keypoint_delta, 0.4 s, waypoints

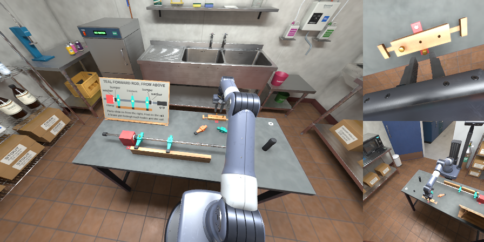R 270 607 653, 0 100 0, -99 0 13, 27. Base. Head 8 48. Camera 1526, 0 74 67, 100 0 0

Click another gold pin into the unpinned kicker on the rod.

R497528498499500501499499501 B500500500
